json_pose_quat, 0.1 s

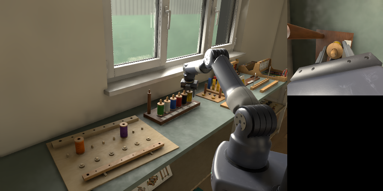R 421 -608 85, 0 -35 -94, -100 0 0, 49. Base. Camera 160 793 649, 37 -85 -38, -91 -40 1
{"arm": {"position": [0.421, -0.608, 0.085], "rotation": [0.127, 0.695, -0.697, 0.124], "gripper": 0.049}, "base": [0.000, 0.000, 0.000]}

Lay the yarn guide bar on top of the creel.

{"arm": {"position": [0.421, -0.607, 0.089]}}
